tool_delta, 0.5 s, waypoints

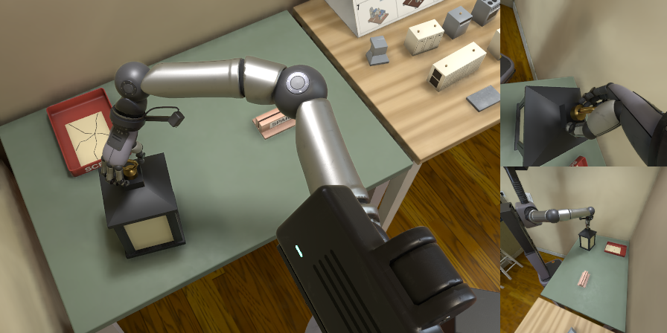R -244 944 556, 6 100 8, -55 10 -83, 40, tips 13 13 104, 18 66 106, 4 66 105, -10 66 103. Base. Camera 2002, -1 86 51, 100 1 0

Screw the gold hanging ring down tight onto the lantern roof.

R499501500500488375501t500499500i500501500m500500500r500499500 B500500500
